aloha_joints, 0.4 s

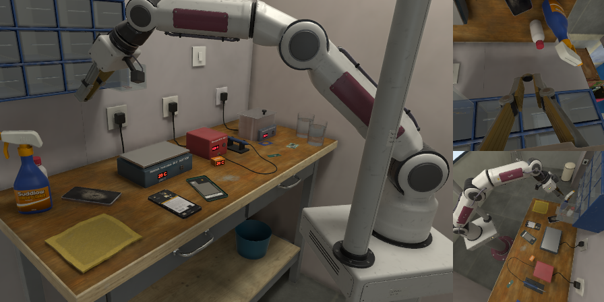R joints -73 43 45 -16 50 22, 311 765 1163, 39 57 -72, -83 56 -1, 17. Camera -583 601 1354, 90 -22 -37, -21 -98 5
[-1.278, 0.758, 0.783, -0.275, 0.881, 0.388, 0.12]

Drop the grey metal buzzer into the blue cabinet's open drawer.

[-1.222, 0.638, 0.791, -0.378, 0.911, 0.491, 0.05]
